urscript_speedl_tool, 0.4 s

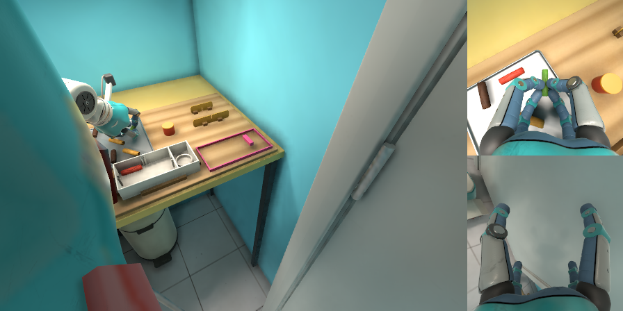R 316 547 -297, 47 66 58, 86 -20 -48, 126, tips 0 -73 123, 72 0 123, 0 72 123, -72 0 123. L -287 341 482, 4 75 66, 73 -47 50, 15, tips 0 13 121, 10 0 120, 0 -15 121, -16 0 122. Base. Head 52 43. Camera 1236, 0 68 73, 100 0 0

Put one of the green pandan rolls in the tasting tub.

speedl(in_tool([0.000, 0.000, 0.000, 0.00, 0.00, 0.00]), a=5) # right
rq_move(0) # right
set_thumb([0.000, 0.000, 0.000]) # right
set_index([0.000, 0.000, 0.000]) # right
set_middle([0.000, 0.000, 0.000]) # right
set_ring([0.000, 0.000, 0.000]) # right
speedl(in_tool([0.007, 0.007, -0.012, 0.00, 0.00, 0.00]), a=5) # left
rq_move(254) # left
set_thumb([0.000, 0.000, 0.000]) # left
set_index([0.000, 0.000, 0.000]) # left
set_middle([0.000, 0.000, 0.000]) # left
set_ring([0.000, 0.000, 0.000]) # left
set_base([0.000, 0.000, 0.000])
set_head([0.00, 0.00])
